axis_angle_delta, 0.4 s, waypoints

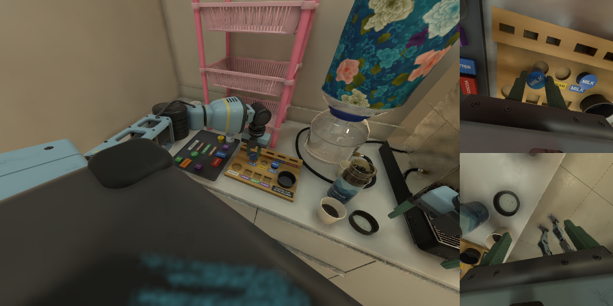R 450 -216 161, 0 0 -100, -56 -83 0, 100. L 544 288 56, -1 0 -100, 22 -98 -1, 35. Base. Head 39 43. Camera 75 51 548, 57 45 -68, 62 -78 0

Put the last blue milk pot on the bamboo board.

right position: -0.1 0.0 0.0; rotation: 0.64 -0.72 -0.26 0.2
left position: 0.9 -0.5 -0.2; rotation: 0.03 -1.00 0.00 0.4; gripper: 3.3
base: 0.0 0.0 0.0
